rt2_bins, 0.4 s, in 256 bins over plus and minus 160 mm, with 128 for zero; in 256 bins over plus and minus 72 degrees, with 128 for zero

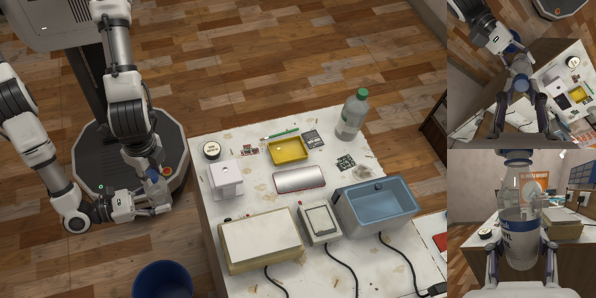R 635 147 912, 0 100 1, 100 0 0, 55. L 638 136 1040, -1 2 -100, -72 69 2, 28. Camera 1108 192 1825, -53 13 -84, 26 97 -1

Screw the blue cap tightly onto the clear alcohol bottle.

0 128 128 128 128 128 128 134 129 127 127 126 129 43 255
